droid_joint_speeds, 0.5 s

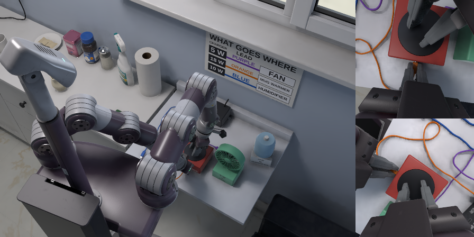R joints 5 72 1 97 30 23 -159, 421 -177 69, -14 21 -97, 82 57 0, 30. L joints -60 52 67 36 -61 21 108, 343 -166 37, 40 -5 -92, -17 -99 -1, 11. Torso joints 856. Base. Camera -466 -506 1575, 54 24 -80, 38 -92 -2

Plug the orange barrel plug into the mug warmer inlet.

[0.00, 0.00, 0.00, 0.00, 0.00, 0.00, 0.00, 0.68, 0.03, 0.04, -0.06, 0.01, 0.02, -0.01, -0.05, 1.00, 0.000, 0.000, 0.000, 0.000]
